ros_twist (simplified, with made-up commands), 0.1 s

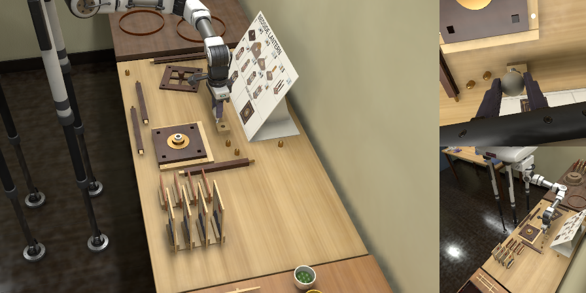R 634 -322 106, 0 -2 -100, -8 100 -2, 34. Base. Camera 297 -1649 1275, 18 69 -70, 97 -23 2

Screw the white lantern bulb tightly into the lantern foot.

twist: {linear: {x: -0.237, y: -0.067, z: 0.048}, angular: {x: -0.02, y: -0.05, z: 0.79}}
gripper: {position: 0.032}
cmd_vel: {linear: {x: 0.000, y: 0.000}, angular: {z: 0.00}}
